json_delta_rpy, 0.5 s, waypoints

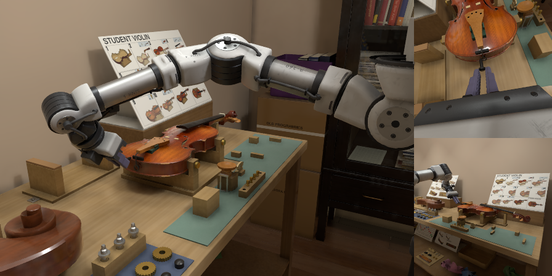R 835 36 108, -10 -69 -72, -99 14 0, 13. Base. Camera 336 758 464, 33 -88 -33, -94 -35 0

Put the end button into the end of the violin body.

{"arm": {"position": {"x": 0.7, "y": -2.3, "z": -8.8}, "rotation": {"roll": -0.4, "pitch": 0.3, "yaw": 0.2}, "grip": 0.00}, "base": {"forward": 0.0, "left": 0.1, "turn_left": 0.0}}
